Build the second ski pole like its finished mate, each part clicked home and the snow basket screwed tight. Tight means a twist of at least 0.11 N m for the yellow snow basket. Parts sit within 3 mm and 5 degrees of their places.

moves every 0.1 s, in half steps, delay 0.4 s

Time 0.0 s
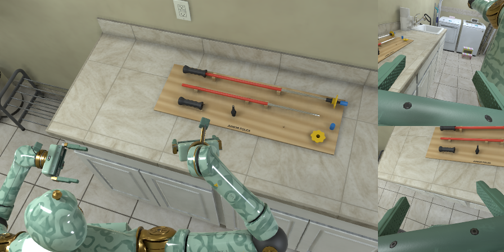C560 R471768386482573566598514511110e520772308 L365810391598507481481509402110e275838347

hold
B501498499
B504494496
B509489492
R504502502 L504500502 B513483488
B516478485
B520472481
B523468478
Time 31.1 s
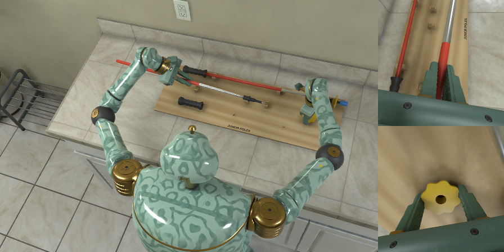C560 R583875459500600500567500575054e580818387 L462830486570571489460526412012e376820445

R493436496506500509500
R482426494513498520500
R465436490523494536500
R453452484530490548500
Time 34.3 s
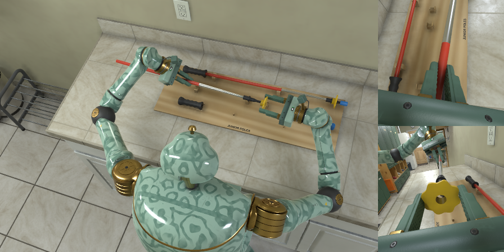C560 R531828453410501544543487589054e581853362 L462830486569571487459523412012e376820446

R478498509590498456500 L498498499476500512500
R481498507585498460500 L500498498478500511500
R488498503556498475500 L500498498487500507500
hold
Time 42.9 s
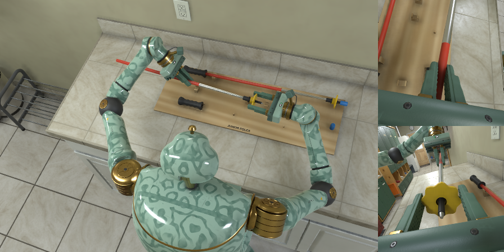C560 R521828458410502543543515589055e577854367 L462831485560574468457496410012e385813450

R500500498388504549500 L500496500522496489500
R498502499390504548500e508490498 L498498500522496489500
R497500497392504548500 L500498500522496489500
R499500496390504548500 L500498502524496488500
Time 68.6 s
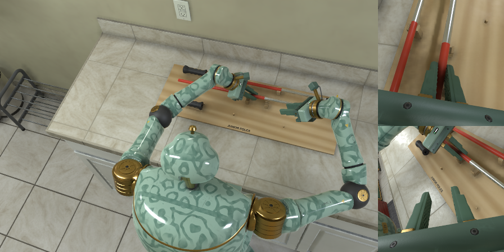C560 R552829444432559543566525571034e596826356 L529863483569572492466522409012e430831447

R511508477521476475500 L498520500
R507504486513484485500 L498516500
hold
hold
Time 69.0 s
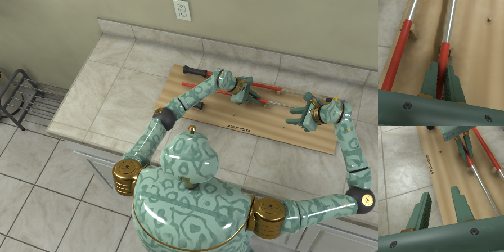C560 R556832437439569539544489589034e598822350 L532868482569572492466522409012e434833445

hold
hold
L500498500500500500500
hold
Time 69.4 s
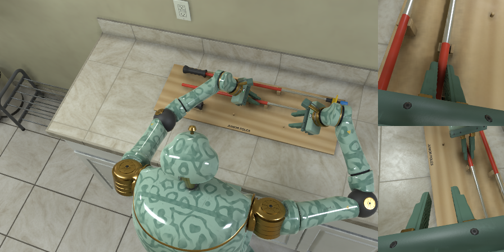C560 R557833434442572539534478592034e599821347 L532870482569572492466523409012e434834445

hold
hold
L498500499500500500516
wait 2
L500498500
L500496500500500500528
L490484500
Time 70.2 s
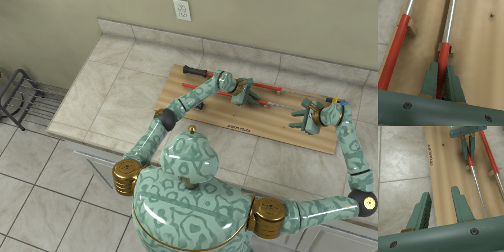C560 R557833434442572539534479592034e599821347 L532870482569572492466523409014e434834445

L478470501
L458448504498500499500
L440432506
R488504511 L418440509496502501500
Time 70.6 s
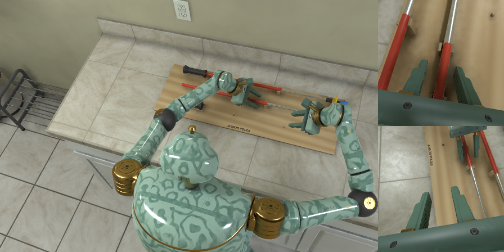C560 R557833434442572539534479591034e599821347 L532870482569572492466522409056e434834445

R473514527 L402462511495502503500
R452524548 L392484511490500502500
R439532566 L389498510490500502500
R431536574 L389504510490500502500
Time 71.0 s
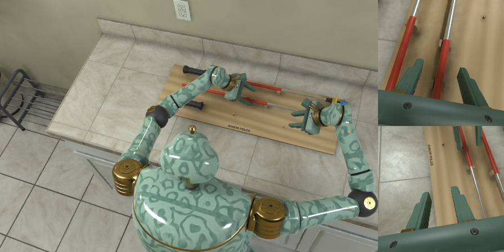C560 R557833434442572539534479592034e599821347 L523861483569572492467522408056e425831448

R429538574502500500500 L389504510491502504500
R427538575 L387504510489502505500
R428538577 L387504510488500503500e431500485
R430538576501502498500 L389506510490500502500
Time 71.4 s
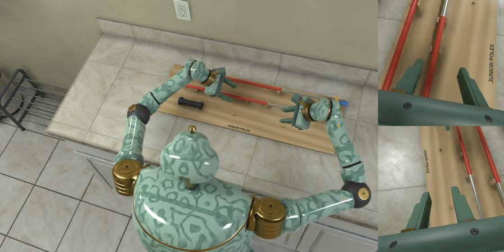C560 R548837444442572538534479592034e596824358 L502856485568572488466517407056e406830450

R430538576 L389506510491502504500
R430538576 L391506509491502504500
R430538576 L397508508490500502500
R431540574 L429518502492500502500
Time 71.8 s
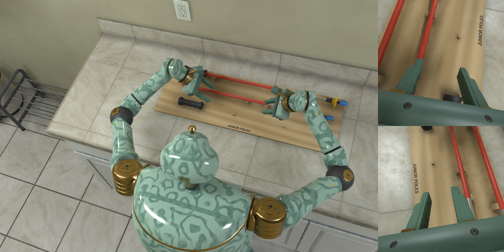C560 R533846460441572538534479592034e587829374 L478857488566573483466509406056e389830448

R433542571 L468524495495500503500
R447538554 L497516495
R465532533502500500500 L503506497
R481520515 L501500498
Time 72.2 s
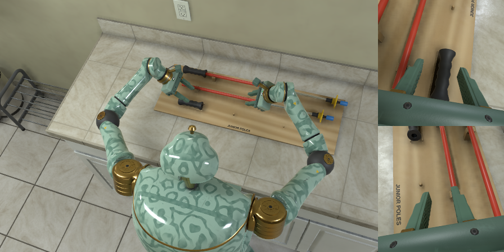C560 R518854477442572538534479592034e573832390 L456859490565573478466503406056e377828444

hold
hold
hold
hold
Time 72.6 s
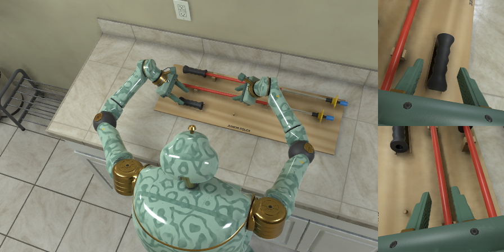C560 R506863489442572538534479592034e560833399 L452862489564573477466500406056e375828443

R495512503500502500500 L511506493
R490524509 L522514489
R485528514500502498500 L528522487
R479528515 L528524489
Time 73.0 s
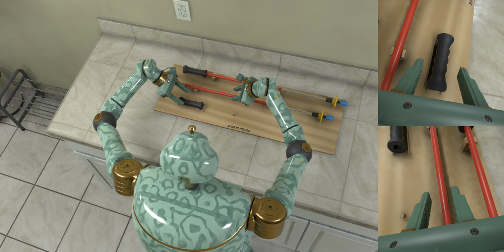C560 R505864489442572539534478592034e558833400 L452862489564573477466500406056e375828443

R478524513 L526526488
R484520510 L524526488
R491510504 L521522491
L517520492
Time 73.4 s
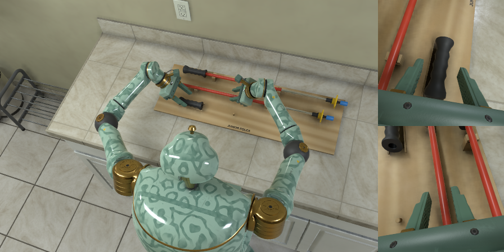C560 R504868491443572539535478591034e555834401 L455865488564573477465500406056e376830443

L511512495
hold
R500498500
hold
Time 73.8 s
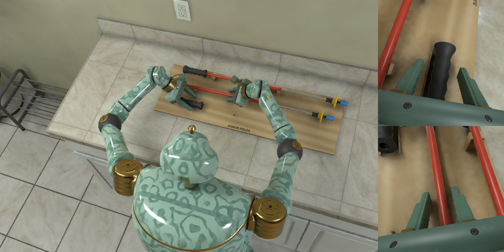C560 R500872493443573539535478591034e551835402 L461871486564573477466500406056e379833443

R500498500500500500466 L498498499500502498460
L500498498500502498460
R500498498 L500500498500500500461
hold
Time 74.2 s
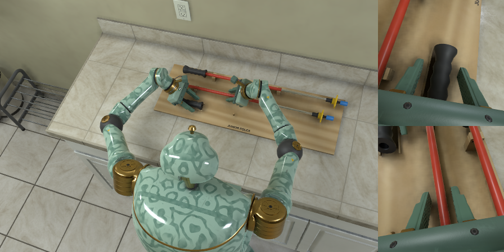C560 R500872493443573539535478591034e551835402 L462872485564573477466500406056e380834443

L498496499
L490480502
L480464511502500500500
L457468535510500498500
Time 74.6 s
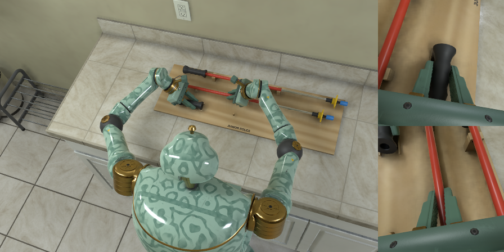C560 R500872493443572539535478591013e551835402 L462872485564573476465500406026e380834443

L435480556515500494500
L422490570519500492500
L420496572521500493500
L423500574521500493500
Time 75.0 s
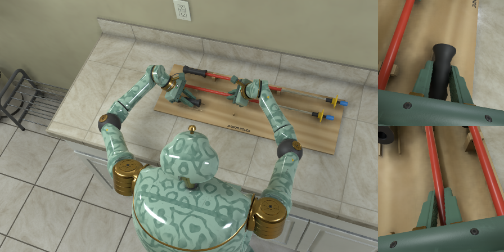C560 R500872493443572539535478591012e551835402 L459868487564573477465502406026e378832443

L433504571519500493500
L459512563515500494500
L487518550510500498500
L507524537
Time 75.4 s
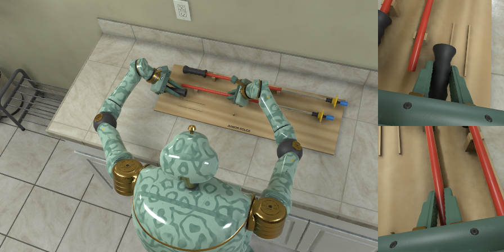C560 R500872493443572539535478591012e551835402 L443866502568572487465516408026e375829443

L517522527
L514512515
L505504505
hold
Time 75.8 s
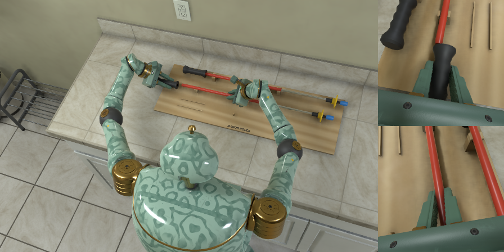C560 R500872493443573539535478591012e551835402 L435869515571570493466526410026e382827446

hold
hold
hold
L501498498
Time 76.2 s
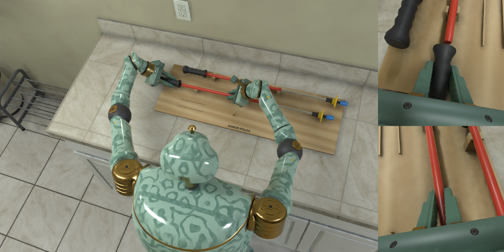C560 R500872493443572539535478591012e551835402 L437872518571570494466526410026e390826449

hold
L501498498
hold
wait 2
L501498498
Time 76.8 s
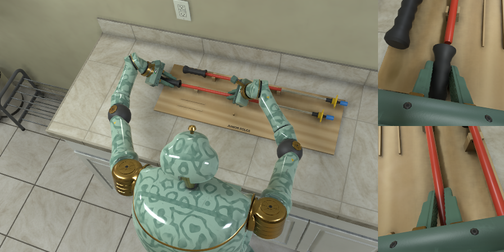C560 R500872493443572539535478591012e551835402 L438871518571570494466526410026e390826449

L505496495
L508496490
L508496490
L508498492
L511498493
L511498495
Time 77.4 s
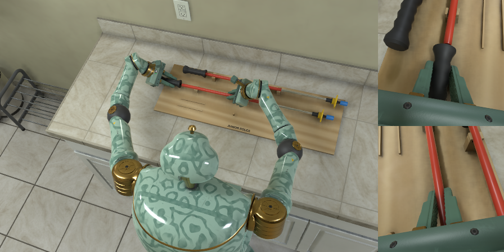C560 R500872493443573539535478591012e551835402 L438871517571570494466526410026e389826449

L509498496
hold
hold
hold
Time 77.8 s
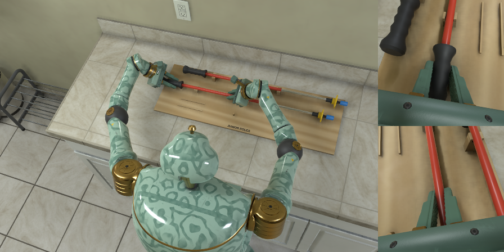C560 R500872493443572539535478591012e551835402 L440871515571570494466526410026e387827448

L509498494
L521498491
L524498490
L524498490
L524498488
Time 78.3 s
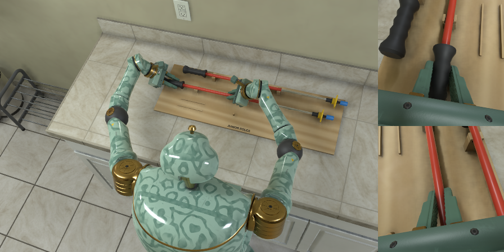C560 R500872493443572539535478591012e551835402 L441871515571570494466526410026e387828448

L524498490
L522498491
L522498491
R492498502 L522498491
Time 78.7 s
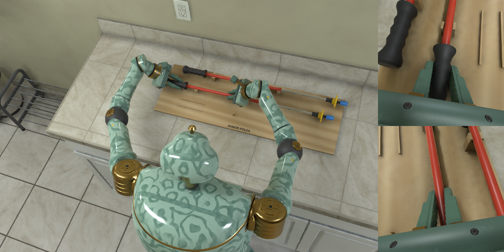C560 R500872493443572539535478591012e551835402 L446871513571570494466526410026e386829447

R484498504 L521498491
R477498505 L524498488500502498500
R471498507 L528498487
R471498507 L530498487
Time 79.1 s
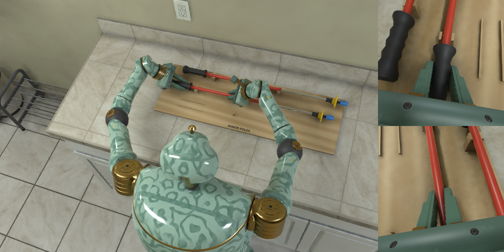C560 R500872493443572539535478591012e551835402 L451871512571570494466526410026e387830447

hold
hold
R482498502 L520498489
R489498498 L511500493
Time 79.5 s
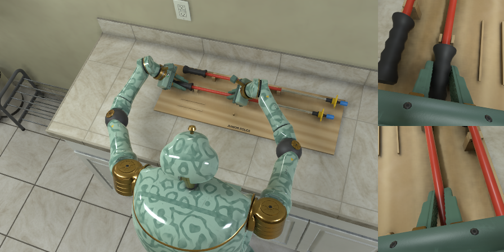C560 R500872494444574539535479591013e550834403 L452871511570571495467526409026e386830447

R497500497 L503500495
R501498494 L498500499
R503498495 L496498499
hold
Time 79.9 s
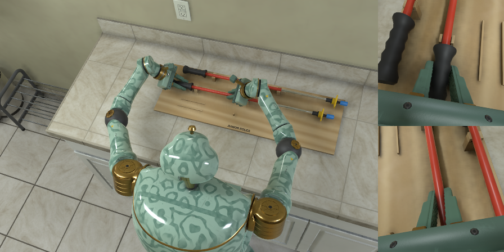C560 R500872494445574539535478591013e550834403 L452871511570571495467526409026e386830447

hold
R500498498500500500500 L500498498
hold
hold
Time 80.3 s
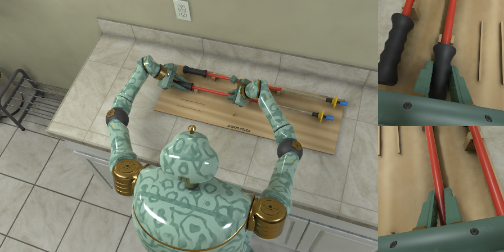C560 R500872493444573539535478591013e551835403 L452871511570571494466526410026e387830447

hold
R500498498500500500519 L500498498500500500520
hold
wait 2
R502498500
